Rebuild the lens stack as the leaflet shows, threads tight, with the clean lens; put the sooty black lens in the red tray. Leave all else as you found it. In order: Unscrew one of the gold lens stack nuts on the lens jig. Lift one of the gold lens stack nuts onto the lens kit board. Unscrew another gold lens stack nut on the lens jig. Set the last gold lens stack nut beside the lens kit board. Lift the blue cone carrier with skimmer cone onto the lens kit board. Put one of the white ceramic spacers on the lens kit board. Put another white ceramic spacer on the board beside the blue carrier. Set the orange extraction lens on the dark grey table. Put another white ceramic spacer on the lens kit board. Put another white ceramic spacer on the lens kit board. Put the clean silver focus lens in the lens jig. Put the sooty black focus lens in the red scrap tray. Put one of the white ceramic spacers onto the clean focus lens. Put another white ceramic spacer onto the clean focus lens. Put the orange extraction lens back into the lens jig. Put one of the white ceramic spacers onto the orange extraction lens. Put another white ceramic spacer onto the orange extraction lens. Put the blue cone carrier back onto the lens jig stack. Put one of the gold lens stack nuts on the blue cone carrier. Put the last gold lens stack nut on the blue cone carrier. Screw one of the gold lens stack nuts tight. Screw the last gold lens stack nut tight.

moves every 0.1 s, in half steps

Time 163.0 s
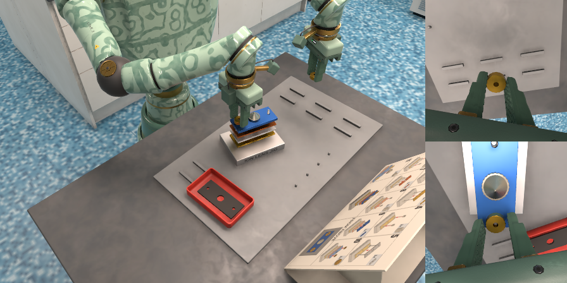C548 R510669413500600500559500419030e440631414 L563660446500600500463500593024e577591516

R500498500500552500490
R500498500500602500500
R500498500500618500500
R500498500501618501500
R500498500501620501496
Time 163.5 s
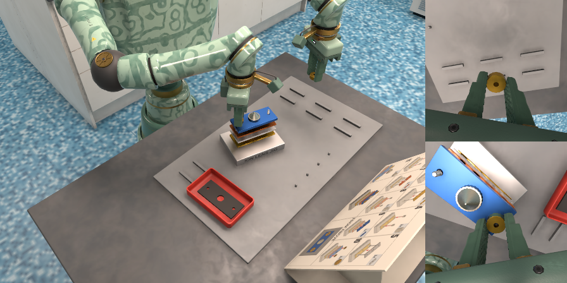C548 R510669413500600500471500404023e439625411 L563660446500600500463500593024e577591516

R500498500500622500500
R500498500500618500500
R500498500501618501500
R500498500501620501500
R500498500500620503500
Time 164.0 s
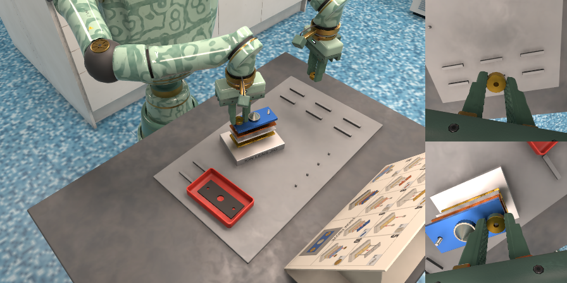C548 R510669413500600500401500485023e438617409 L563660446500600500463500593024e577591516

R500498500500620503500
R500498500500618500500
R500498500500620500500
R500498500501620501500
R500498500501620501500
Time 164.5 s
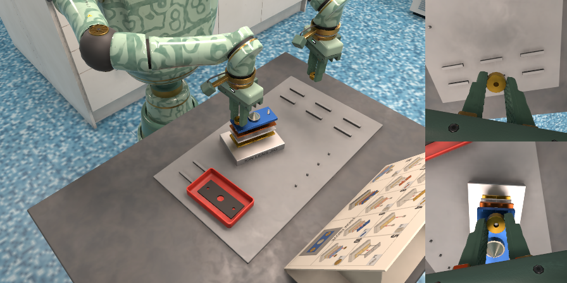C548 R510669413500600500435500576023e438609408 L563660446500600500463500593024e577591516

R500498500501618501500
R500498500501618501500
R500498500500620500500
R500498500500620500500
R500498500501620501500
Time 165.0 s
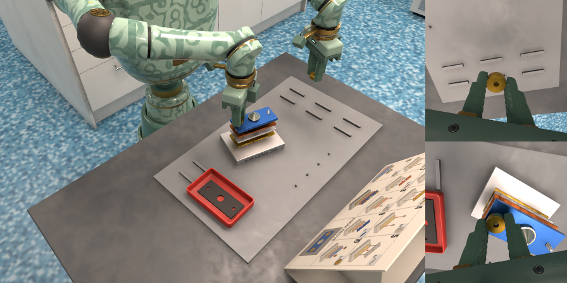C548 R510669413500600500540500592023e439601409 L563660446500600500463500593024e577591516

R500498500501620501500
R500498500500618500500
R500498500499618501500
R500498500499602501510
R500498500500520500507
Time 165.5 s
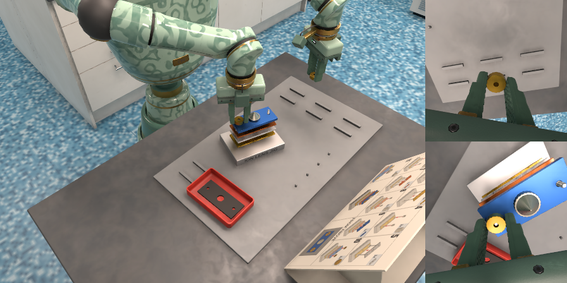C548 R510669413500600500600500508025e441592411 L563660446500600500463500593024e577591516

R500498500500430500500
R499498499500390500500
R499498499499380499500
R499500501499380499500
R500500503500382500500
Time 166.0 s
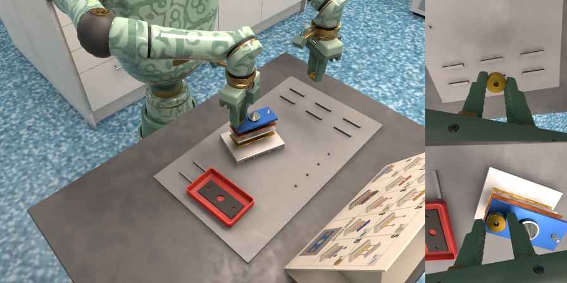C548 R510669413500600500556500583030e439600409 L563660446500600500463500593024e577591516

R499500501500380500500
R499500501499380499500e497524497
R500500500499380499500
R500498503499380499500
R499498501499382499500
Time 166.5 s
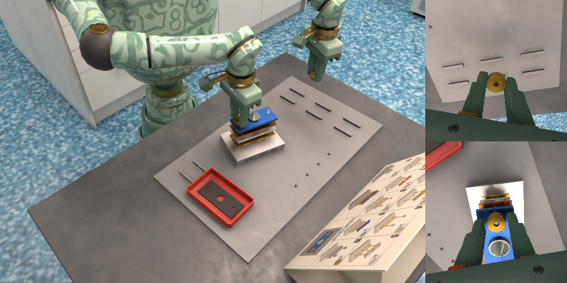C548 R510669413500600500439500579030e438608408 L563660446500600500463500593024e577591516

R500500500499380499500
R500500500500382500500
R499500501499382501500
R499500501499382499500
R499500501499382499500
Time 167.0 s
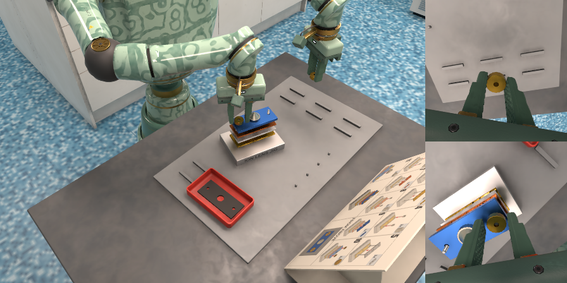C548 R510669413500600500402500480030e438617409 L563660446500600500463500593024e577591516

R500500500499382499500
R501498501499380499500
R499498501499380499500
R499500501500382500500
R499500501500380500500
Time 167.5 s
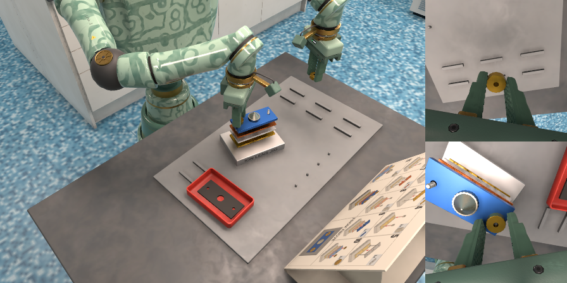C548 R510669413500600500475500403030e439624411 L563660446500600500463500593024e577591516

R500500500499382499500
R500500500499380499500
R499500501500388500500
R499500501500430500500
R499498501500476500500
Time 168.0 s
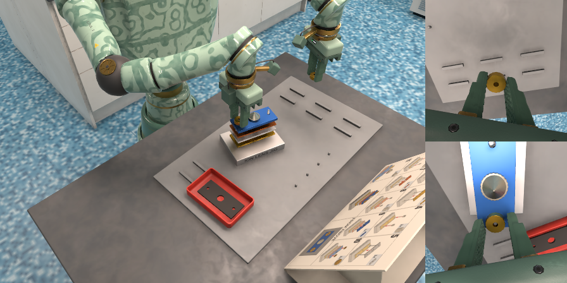C548 R510669413500600500557500418030e440630413 L563660446500600500463500593024e577591516

hold
hold
R500500500500550500482
R500500500500600500500
R500498500500620500500e496478490
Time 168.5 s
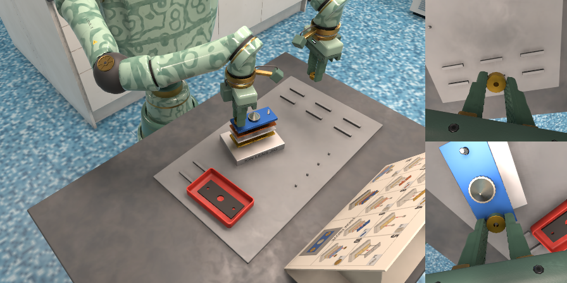C548 R510669413500600500526500403024e440628412 L563660446500600500463500593024e577591516

R500498500500620500500
R500498500500618500500
R500498500501618501500
R500498500501620501500
R500498500501620501500
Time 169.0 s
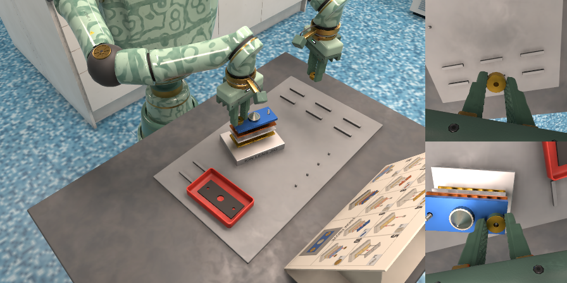C548 R510669413500600500417500444024e439621410 L563660446500600500463500593024e577591516

R500498500500620500500
R500498500500620500500
R500498500501620501500
R500498500501618501500
R500498500501620501500
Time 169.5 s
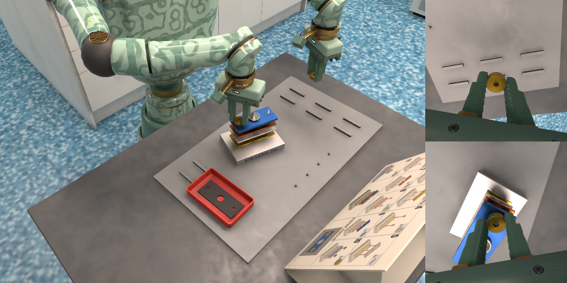C548 R510669413500600500408500540024e438613408 L563660446500600500463500593024e577591516

R500498500500620503500
R500498500500620503500
R500498500501618501500
R500498500501620501500
R500498500501618501500
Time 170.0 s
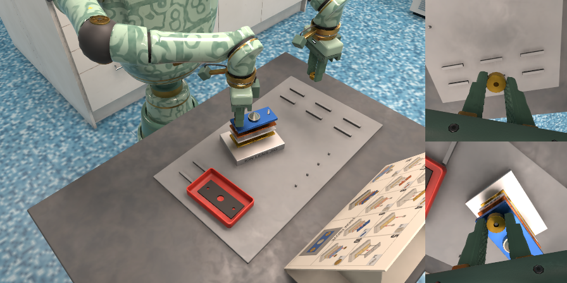C548 R510669413500600499508501600024e439604409 L563660446500600500463500593024e577591516

R500498500500618500500
R500498500500618500500
R500498500500620500500
R500498500500620500500
R500498500500618500500
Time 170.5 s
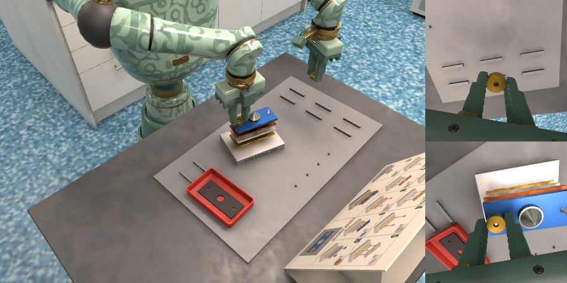C548 R510669413500600500593501537024e441596410 L563660446500600500463500593024e577591516

R500498500500620500500
R500498500500620500500
R500498500500614500500
R500498500500590500500
R499500501500466500500
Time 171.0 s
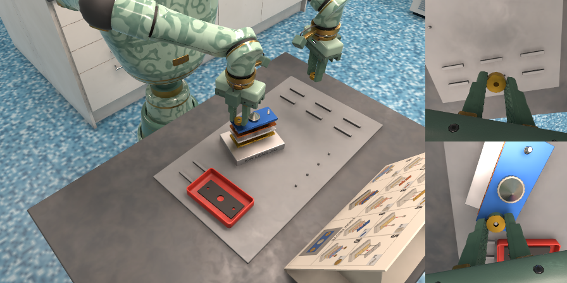C548 R510669413500600500586500449023e443588413 L563660446500600500463500593024e577591516

hold
hold
hold
hold
R500500503500498500510
R500500503500498500508
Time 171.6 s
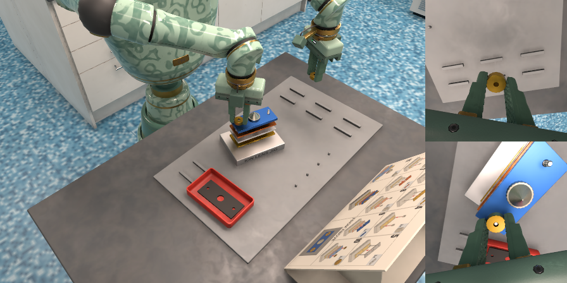C548 R510669413500600500597500475025e442590412 L563660446500600500463500593024e577591516

hold
R500498500
hold
hold
R499492501
R499474501
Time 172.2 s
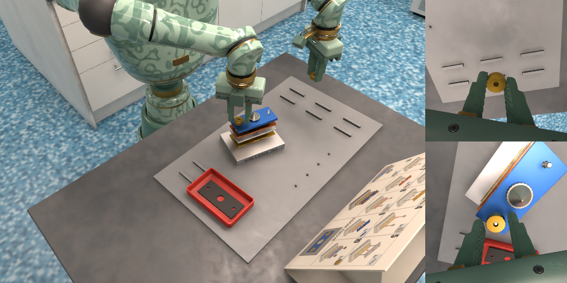C548 R510669413500600500597500476031e442590412 L563660446500600500463500593024e577591516

R491460494500496500500
R477460481500484500500
R463466469500472500539
R453474460500466500500
R448480458500466500500 L489498495500502500500
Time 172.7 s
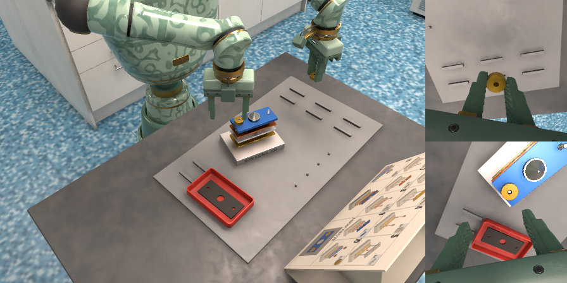C548 R502659406500600500600500497070e433587409 L563660446500600500464500593024e577591516

R447484457500466500500 L464494476500506500500
R447484457500466500500 L439490457500510500500
R446486456500466500500 L420490442500512500500
R448488456500468500500 L411490436499514499500
R450490457500468500500 L409490436499516499500
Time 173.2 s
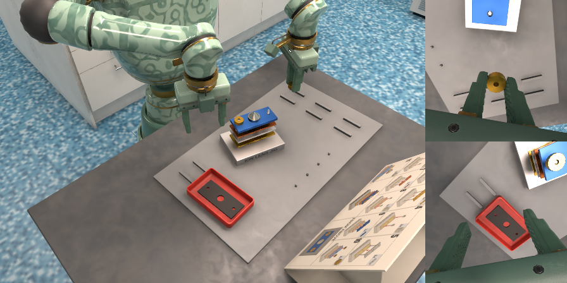C548 R488655394501600500596499529070e418588404 L544658432500600500474500597024e569589502

R451494461500468500500 L413492440500514500500
R460498469500476500500 L429496450499512501500
R476500479499484501500 L450500465497508500500
R490500490 L477502483
hold
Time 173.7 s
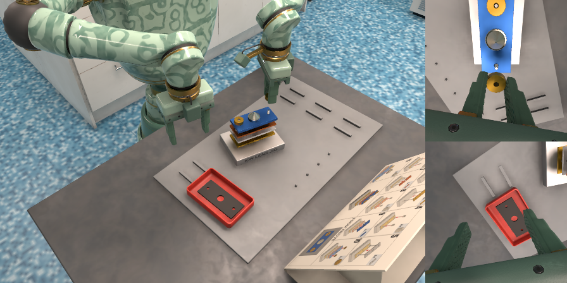C548 R480655388500600500590500544070e410591402 L530658422501600500481500598024e557590489

hold
L500498503
R499498501 L499506501501496501500
L500530503501486501500
L500544503500480500500
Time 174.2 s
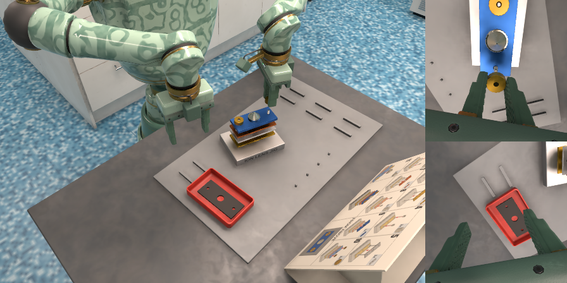C548 R480655388500600500590500544070e410591402 L530661423500600500476500597024e558591488

L500536503
L499524501500496500500
L500520500
L500518500
hold
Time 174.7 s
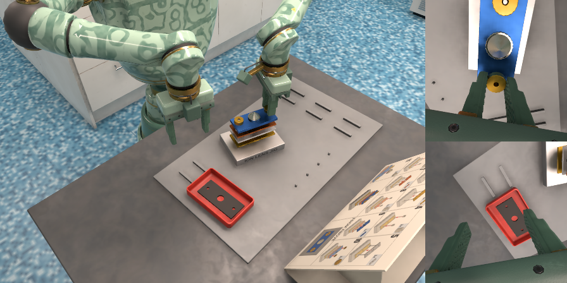C548 R480655388500600500590500544070e410591402 L530669423500600500471499596024e558595487

hold
L500498503
hold
L500498503500518500500
L500500503500564500500
L500502503500604500500
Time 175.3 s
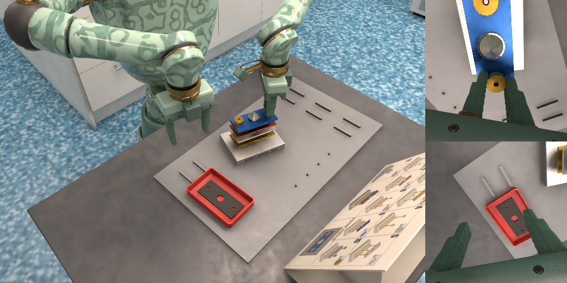C548 R480655388500600500590500544070e410591402 L530669423500600500491500600023e558597488

L500502503500618500500
L500502503500618500500
L500502503503620500500
L500502503503618500500
L500502503501620499500
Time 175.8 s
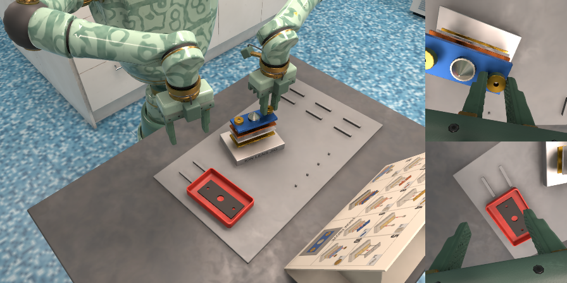C548 R480655388500600500590500544070e410591402 L530669423500600500586500552023e560606488

L500502503500620500500
L500502503501622499500
L500502503501620499500
L500502503503618500500
L500502503503618500500
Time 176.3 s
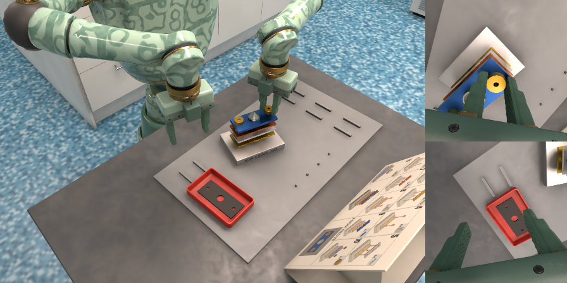C548 R480655388500600500590500544070e410591402 L530669423500600500577501436023e560614489

L500502503500620500500
L500502503500620500500
L500502503501620499500
L500502503501618499500
L500502503501620499500
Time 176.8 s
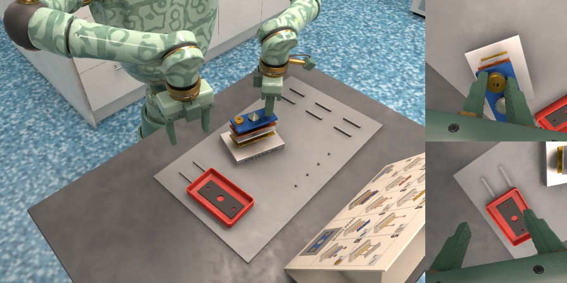C548 R480655388500600500590500544070e410591402 L530669423500600500476500403023e559621489

L500502503503620500500e489534500
L500502503503620500500
L500502503500618500500
L500502503500618500500
L500502503501620499500
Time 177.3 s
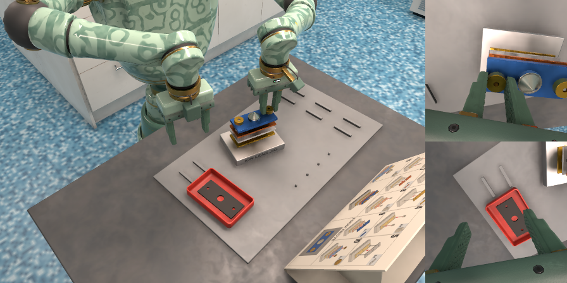C548 R480655388500600500590500544070e410591402 L530669423500600500402500480023e556629489

L499502501501620499500e483532497
L499502501500582500510
L499502501500490500507
L499500501500414500500
L500498500500384500500
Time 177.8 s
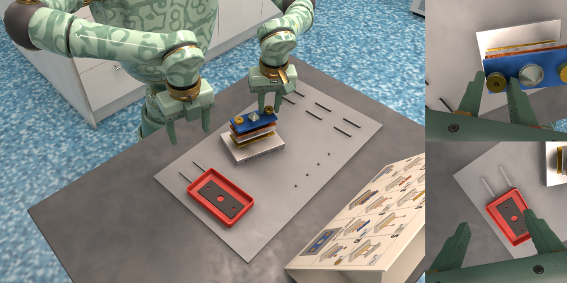C548 R480655388500600500590500544070e410591402 L530669423500600500401500484030e555631489

L500498500499380501500
L501498501497380500500e511476503
L500498503500380500500
L499498501500382500500
L499498501500380500500
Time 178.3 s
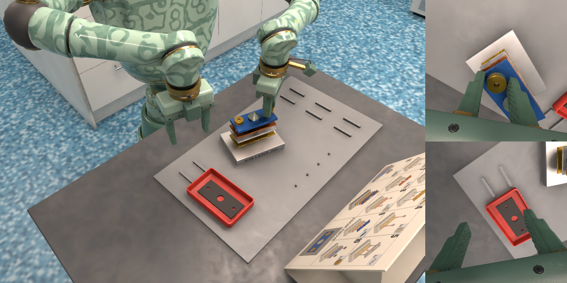C548 R480655388500600500590500544070e410591402 L530669423500600500462500408030e558623489

L499498501499382501500
L500496500497382500500
L500496500499380499500
L499498501500380500500
L499498501499380501500
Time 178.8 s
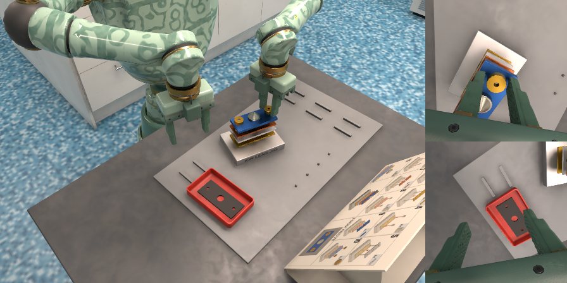C548 R480655388500600500590500544070e410591402 L530669423500600500574500433030e560615489

L499498501499382501500e503478500
L499498501499382501500
L500498500500380500500
L500498500500380500500
L499498501499380501500
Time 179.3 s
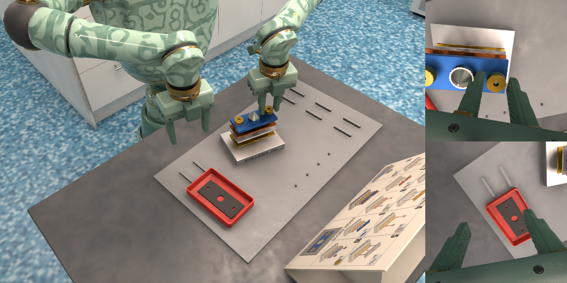C548 R480655388500600500590500544070e410591402 L530669423500600500596500528030e560607488

L499496501499382501500
L501496501500380500500
L499498501500380500500
L499498501497380500500
L499498501497380500500
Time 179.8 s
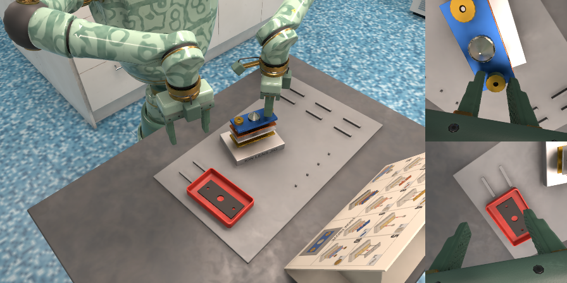C548 R480655388500600500590500544070e410591402 L530669423500600500506500600030e559599488

L501498501500400500500
L500498500500446500500
hold
hold
hold
hold
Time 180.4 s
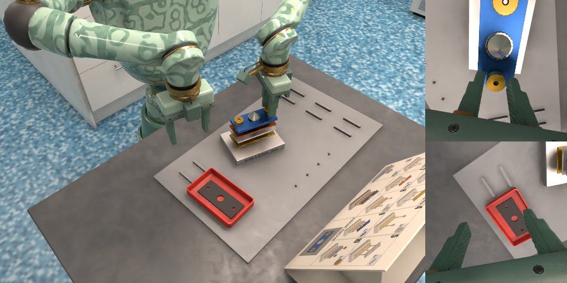C548 R480655388500600500590500544070e410591402 L530669423500600500471500596030e557595487

hold
L500500503
hold
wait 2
L499498501500550500490
L499498501500600500500
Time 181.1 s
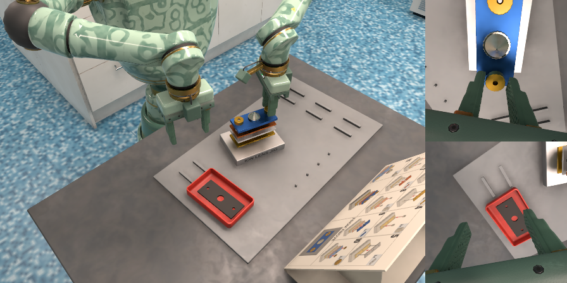C548 R480655388500600500590500544070e410591402 L530669423500600500485500599024e558596488

L497500503501618501500
L497500503503620500500
L497500503503620500495
L499500504501620501500
L499500504501620501500
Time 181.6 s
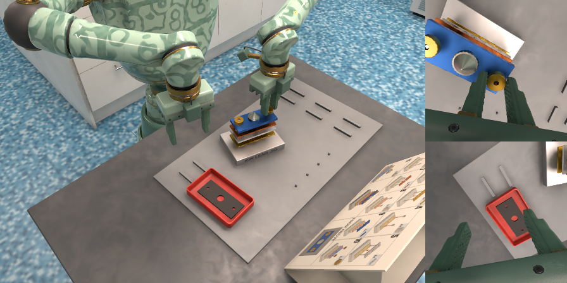C548 R480655387500600500590500544070e410591402 L530669423500600500582500557024e560605488

L499500504501620499500
L499500504501620499500
L499500504503620500500
L499500504503620500500
L499500504501620499500
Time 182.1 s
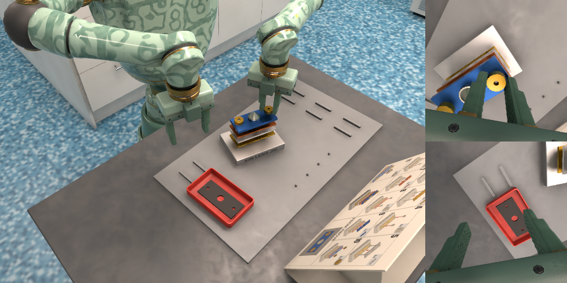C548 R480655387500600500590500544070e410591402 L530669423500600500587500451024e560613489

L499500504500620500500
L499500504501620501500
L500500503503620500500
L500500503501620499500
L500500503501620499500
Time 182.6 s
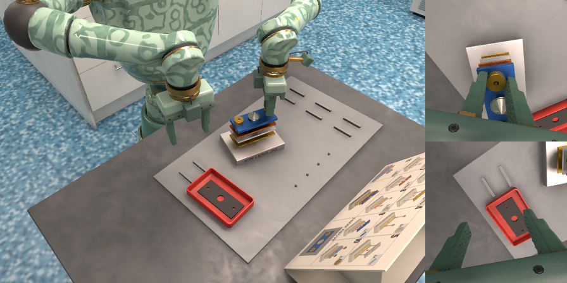C548 R480655388500600500590500544070e410591402 L530669423500600500493500400024e559620489

L500500503500618500500e492534500
L500500503501618501500
L500500503501620499500
L500500503501620499500
L500500503501618499500
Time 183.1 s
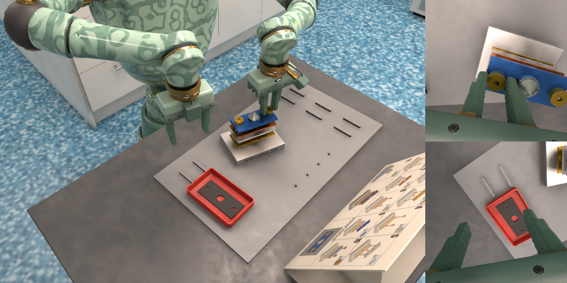C548 R480655388500600500590500544070e410591402 L530669423500600500407500463024e556628489

L500500503501618501500e483532497
L499500501501602501510
L499500501500520500506
L499500501499430499500
L500498503499388499500
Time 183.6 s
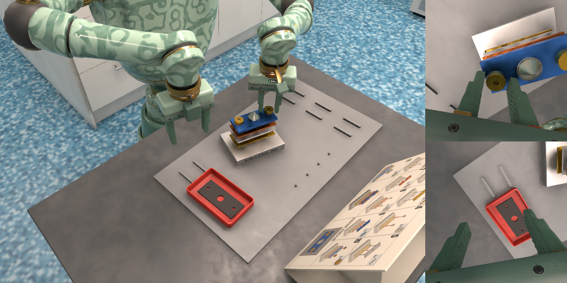C548 R480655388500600500590500544070e410591402 L530669423500600500400500502030e555631489

L499498501499380501500
L499498501499382501500e510478501
L501498501500380500500
L500498500500382500500
L499500501499380501500
